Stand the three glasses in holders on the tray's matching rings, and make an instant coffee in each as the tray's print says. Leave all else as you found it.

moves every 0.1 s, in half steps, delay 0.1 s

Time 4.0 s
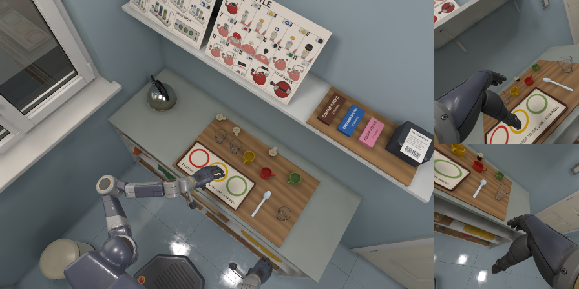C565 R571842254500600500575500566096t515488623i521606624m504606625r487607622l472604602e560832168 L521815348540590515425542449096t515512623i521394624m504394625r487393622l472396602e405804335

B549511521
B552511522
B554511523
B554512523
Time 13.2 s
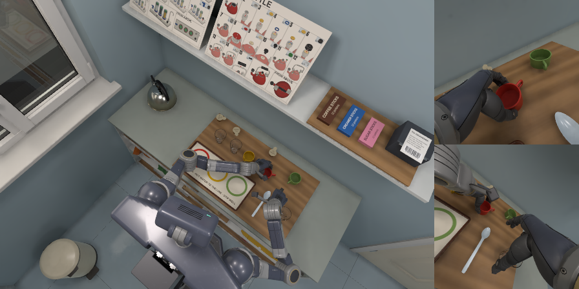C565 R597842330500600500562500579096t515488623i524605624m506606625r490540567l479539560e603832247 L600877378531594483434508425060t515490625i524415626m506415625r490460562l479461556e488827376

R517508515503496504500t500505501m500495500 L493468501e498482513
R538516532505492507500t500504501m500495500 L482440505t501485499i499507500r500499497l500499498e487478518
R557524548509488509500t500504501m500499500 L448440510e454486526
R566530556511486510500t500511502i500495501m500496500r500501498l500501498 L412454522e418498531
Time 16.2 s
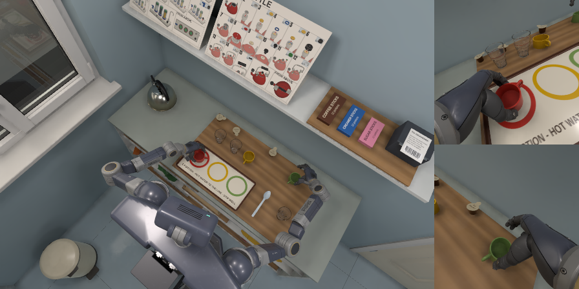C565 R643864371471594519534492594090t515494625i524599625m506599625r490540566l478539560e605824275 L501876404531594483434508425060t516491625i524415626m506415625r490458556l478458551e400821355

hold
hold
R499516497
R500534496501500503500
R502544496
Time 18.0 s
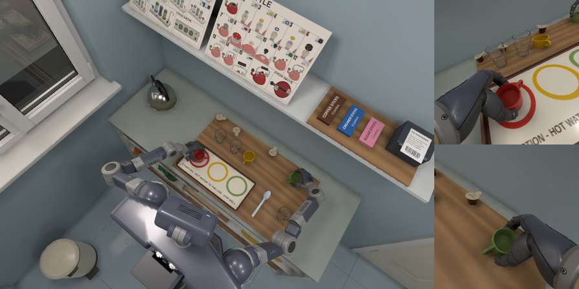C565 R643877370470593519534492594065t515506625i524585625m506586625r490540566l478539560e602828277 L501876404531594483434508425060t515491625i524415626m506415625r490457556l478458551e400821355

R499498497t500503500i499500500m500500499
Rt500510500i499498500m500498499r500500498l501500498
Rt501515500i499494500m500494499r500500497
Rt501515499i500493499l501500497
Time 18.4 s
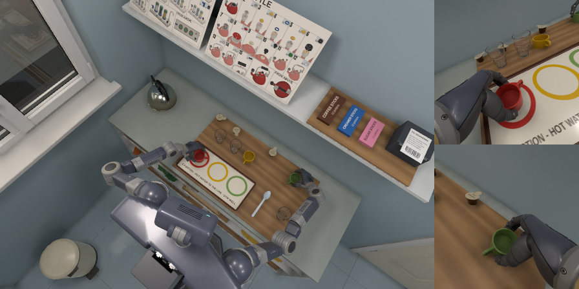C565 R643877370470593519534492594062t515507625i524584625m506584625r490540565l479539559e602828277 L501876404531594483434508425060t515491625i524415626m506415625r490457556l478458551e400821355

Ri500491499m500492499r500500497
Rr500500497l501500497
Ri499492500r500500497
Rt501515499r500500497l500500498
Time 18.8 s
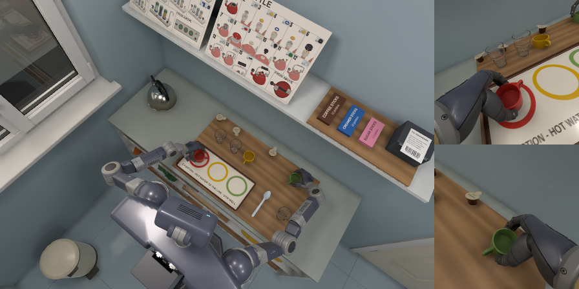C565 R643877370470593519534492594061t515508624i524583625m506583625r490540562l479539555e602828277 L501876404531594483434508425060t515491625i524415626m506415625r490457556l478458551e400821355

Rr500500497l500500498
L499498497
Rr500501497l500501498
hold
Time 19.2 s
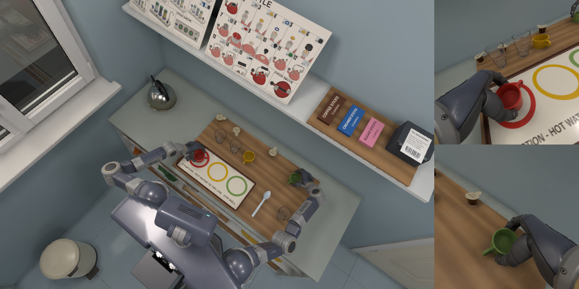C565 R643877370470593519534492594061t515508624i524583625m506583625r490540559l479539553e602828277 L501876404531594483434508425060t515491625i524415626m506415625r490457556l478458551e400821355

hold
R495468497 Lt500491500i500504500m500504500
R484440497r499501499l500501499 Lt500499500i500501500m500501500
R453438493 Lt500501500i500499500m500499500
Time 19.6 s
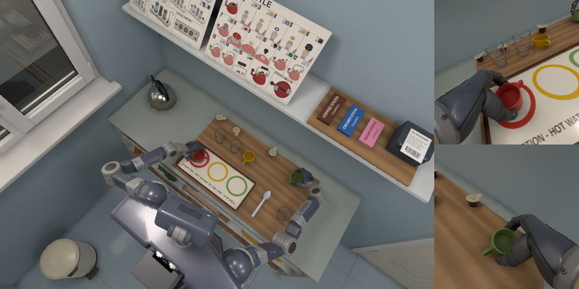C565 R643872370470593519534492594061t515508624i524583625m506583625r490541557l479540552e602827276 L501876404531594483434508425061t515491625i524415626m506415626r490457556l478458551e400820355

R417454488 L498500499t500502500i500497500m500497500
R396474485r500502499 Lt500503500i500496500m500496500
R387488485e482540455 L501498498t500507500i500494500m500493500r500501501l500501501
R382496487e478536463 L501486498t500514500i500489501m500487500r500502504l500500503
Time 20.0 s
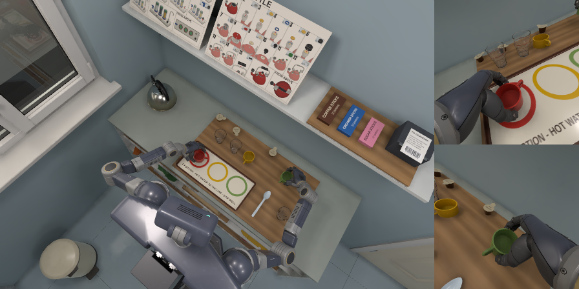C565 R624864368470593519534492594061t515508624i524583625m506583625r490542556l478541551e601834265 L501876404531594483434508425067t515494625i524411626m506412626r490457556l478458551e400820355

R382496487 L501470498i500490500l500501504
R383496485 L503450499r500501507l501503504
R384496486 L507432503l501502505
R384496486 L521420517504504502500i500496499r500500504l500500503e511456541
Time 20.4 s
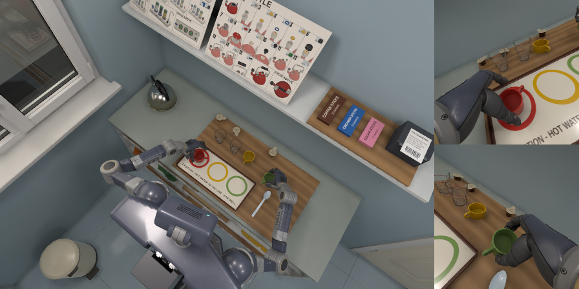C565 R598864365470593519534491594061t515508624i524583625m506583625r490543556l478541551e595843258 L502868404531594483434508425090t515507625i524404627m506400626r490459562l478460555e399818356

R385498484 L535418533505508504500i500495498r500500502l500500503e528448562
R389500486 L555438551506514505500t500499500i500496498r500500502e554460577
R393500486 L572464566508518506500e575474583
R408512489 L581484571510518507500e589484579
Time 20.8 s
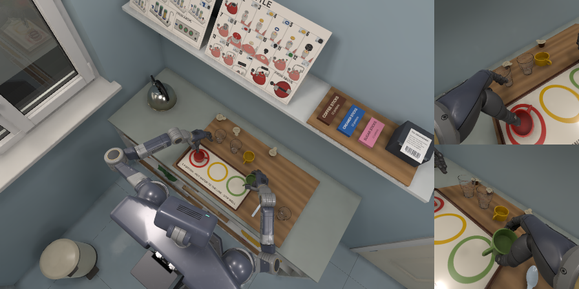C565 R573863363470593519534491594061t515508624i524583625m506583625r490543556l478541551e587850257 L511853413526595484428508432090t515507625i523403627m506400626r490459565l478461559e405808368

R425528490 L580494570512516508500e594490568
R451540492 L570498563510514507500e589492554
R474544494500498500500 L560500551508514506500e578494540
R491540496 L543500539507510503500
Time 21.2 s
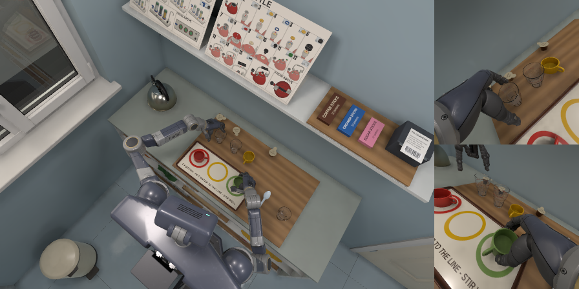C565 R559870361470593519534492594061t515508624i524583625m506583625r490543556l478541551e579856256 L528852429519597487419508442089t515506624i523404627m506400626r490459566l478461559e425805384

R499530497e490506488 L529498527505506503500
R499516497e498500495 L514498513
hold
hold
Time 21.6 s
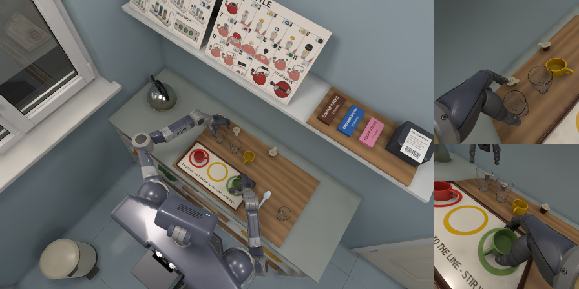C565 R558876361470593519533492594061t515508624i524583625m506583625r490543556l478541551e576858253 L534852434516598489416508446090t515506624i523404627m506400626r490459566l478461559e435804388

L499500497
hold
hold
R502500496
R504500497 L502500496
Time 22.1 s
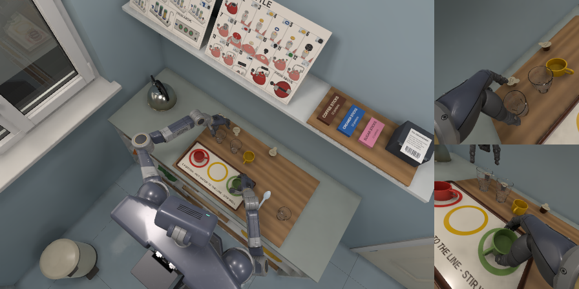C565 R558876361470593519533492594061t515508624i524583625m506583625r490543556l478541551e576858253 L533852434516598490417508445090t515506624i523404627m506400626r490459566l478461559e435805388

hold
hold
hold
L499514497
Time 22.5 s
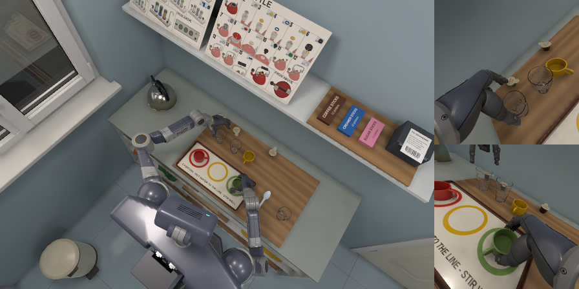C565 R558876361470593519533492594061t516508624i524583625m506583625r490543556l478541551e576858253 L534852434516598490417508445090t515506624i523404627m506400626r490459566l478461559e435805388

L497532496503502499500
L497542496
R499500497t499515499 L499542497
L502534496
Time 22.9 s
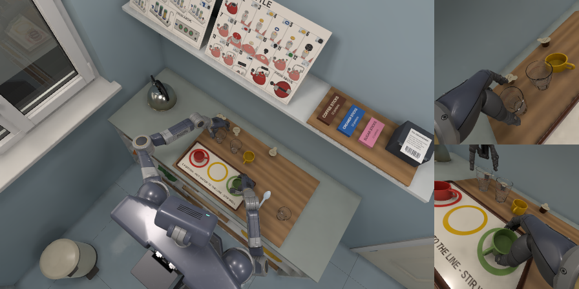C565 R558876361470593519533492594061t516508624i524583625m506583625r490543556l478541551e576858253 L533860434517598490416509446090t515506624i523404627m506400626r490459566l478461559e435809387

L502524496
L499512497
hold
hold
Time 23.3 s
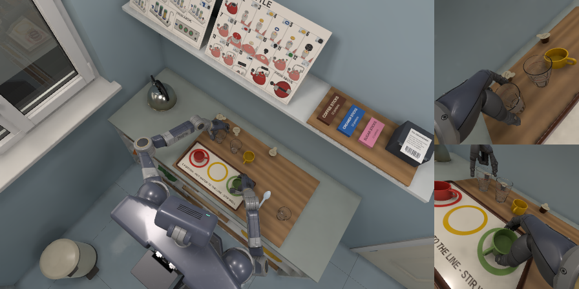C565 R558876361470593519533492594061t515508624i524583625m506583625r490543556l478541551e576858253 L533864434517598490416509446090t515506624i523404627m506400626r490459566l478461559e435812386

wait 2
Lt500496500m500503500
Lt500488500i500504499m500511500
Lm500511500
Lt500490499i500504498m500511499
Lt500490500i500505499m500512500
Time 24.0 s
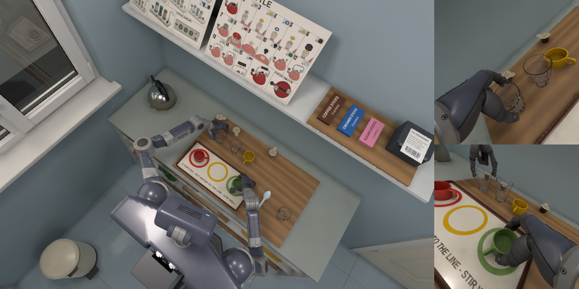C565 R558876361470593519533492594061t515508624i524583625m506583625r490543556l478541551e576858253 L533864434517598490416509446074t515497625i523407627m506408626r490459566l478461559e435812386

Lt500489500i500509499m500512500
Lt500501500i500511500m500499500
Lt500501500i500511500
Lt500495500i500499500m500503499
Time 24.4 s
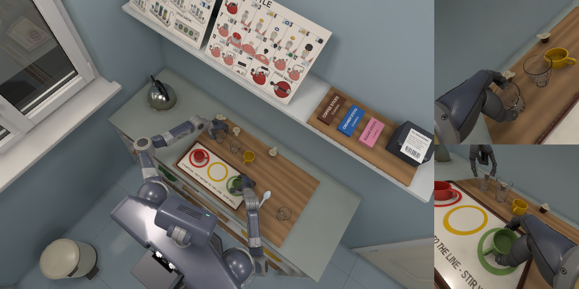C565 R558876361470593519533492594061t515508624i524583625m506583625r490543556l478541551e576858253 L533864434517598490416509446063t515493624i523415625m506415626r490459566l478461559e435812386

Lt501485500i500499500m500507499r500500498l501500498
Lt501477499i500502500m500510499r500500497
Li499507500l501499497
Lt501482498m500510498r500500497
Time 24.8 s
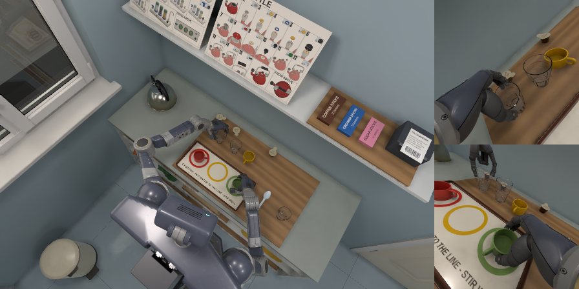C565 R558876361470593519533492594061t515508624i524583625m506583625r490543556l478541551e576858253 L533864434517598490416509446062t515491625i524414626m506415625r490459564l479461558e435812386

Li499508499r500500497l501500498
Ll500500498
Li500508500r500500497l500500498
hold
Lr500499497l500499498
hold
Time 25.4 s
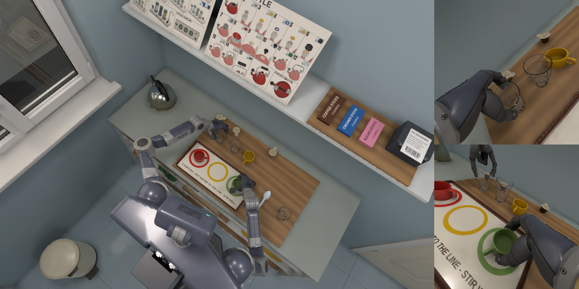C565 R558876361470593519533492594061t515508624i524583625m506583625r490543556l478541551e576858253 L533864434517598490416509446061t515491624i524415625m506416625r490459560l479460554e435812386

hold
Li499507500r499499498l500499498
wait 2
Rt500507500i500496500m500497500 L499468497e499478506
Rt501500500i500499500m500499500 L495440493e492464507
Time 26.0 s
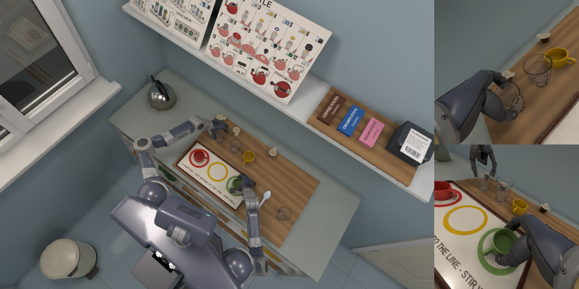C565 R558876361470593519533492594061t515508624i524583625m506583625r490543556l478541551e576858253 L533864434517598490416509446061t515491624i524415626m506416625r490458556l478458551e435812386

Rt500499500i500502500m500502500 L478430476e470462499
Rt500498500i500503500m500503500 L459436456e449470486
Rt499497500i500504500m500504500 L438458439e430484470
R499496497t499492500i500509500m500508500r500499502l500499501 L426484428e417496455
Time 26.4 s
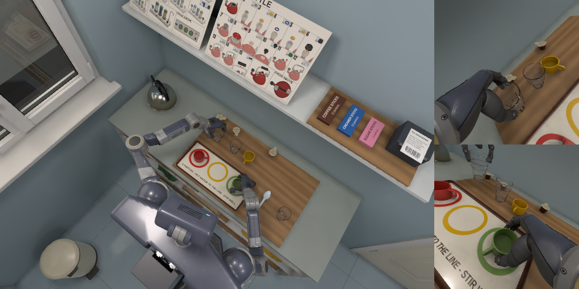C565 R558876361470593519533492594065t516505624i524585626m506586625r490543556l478541551e576858253 L527850427517598491416509446061t515491624i524415626m506416625r490458556l478458551e428805385

R499480497t500489500i500513500m500513500r500496503l501497503 L423496425e418498449
R502462501500504500500t500491500r500499505l500498505 L425498426e425502444
R510448516500514500500r500499504 L436498435e438504445
R517444535500526500500t500499500r500501505l500500502 L447500445e451506450
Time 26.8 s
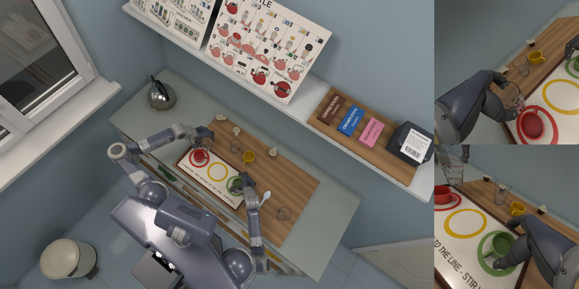C565 R559871362470593519536492593089t515494624i524598626m506598625r490541560l478539555e578857255 L510849412517598491416509446061t515491624i524415626m506416625r490458556l478458551e409804373

R526462557500542500500r500499505l500501503 L460500458e464504460
R530484575500554500500 L472500471e479498474
R532496580500558500500r500500502 L486500484e491502487
R534500581501558498500r500500501l501500501 Le499502497
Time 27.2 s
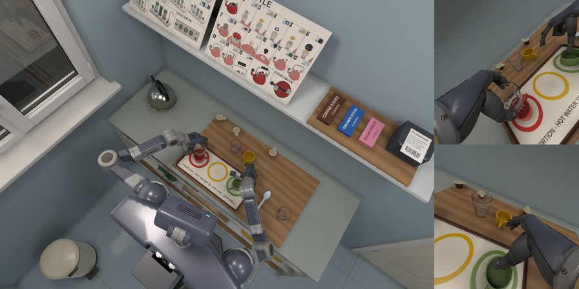C565 R565864376478594528565493576090t515494624i524599626m506599625r490540565l478540558e582852271 L502849404517598491416509446061t515491624i524415626m506416625r490458556l478458551e400805364

R535500579501558498500
R533500578501558498500
R529500569501554498500l500499501
R524498561501546498500
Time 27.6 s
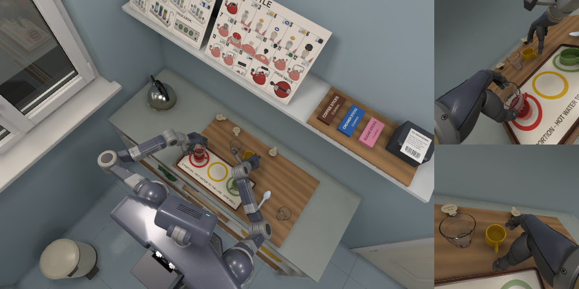C565 R573864395492594534591493541090t515494624i524599626m506599625r490540566l479540559e578843292 L502849404517598491416509446061t515491624i524415626m506416625r490458556l478458551e400805363

R520498545501536498500
R515498529501524498500e481464544
R509500513500512500500
R504498502502504501500 L502496496
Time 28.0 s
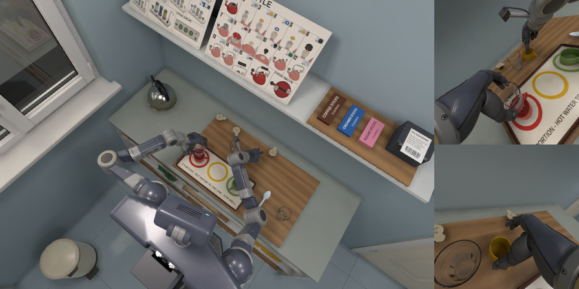C565 R577864404501594535598492518090t515494624i524599626m506599625r490540566l478539559e572834306 L502850404517598490416509446061t515491624i524415626m506416625r490458556l478458551e400805363

hold
hold
R500500496 L499512497
L498526499
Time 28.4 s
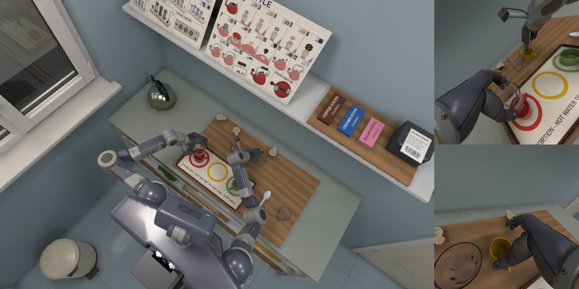C565 R577864404501593535598492517090t515494624i524599626m506599625r490540566l478539559e572833307 L502850404517598491416509446061t515491624i524415626m506416625r490458556l478458551e400805363

L499534497
L499536497
L499534497
L499528497e503510499
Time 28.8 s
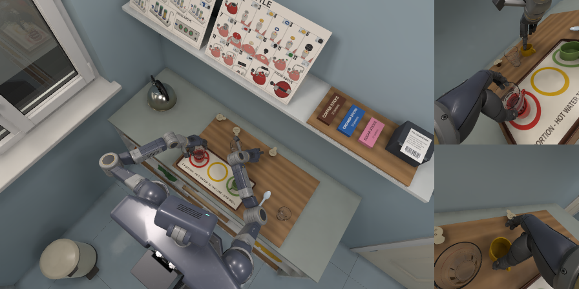C565 R577864404501594535598492518090t515494624i524599626m506599625r490540566l478539559e572833307 L502858404517598490416509446061t515491624i524415626m506416625r490458556l478458551e400809362

L500522496
L501514498
L501506498
hold
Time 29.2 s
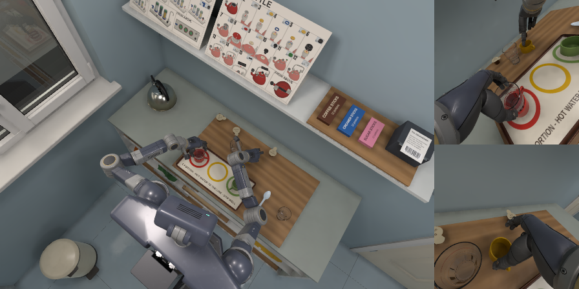C565 R577864404501594535598492518090t515494624i524599626m506599625r490540566l478539559e572833307 L502862404517598490416509446061t515491624i524415626m506416625r490458556l478458551e400812362

hold
R500516496
R499534493498500499500
R499544493
R499544493
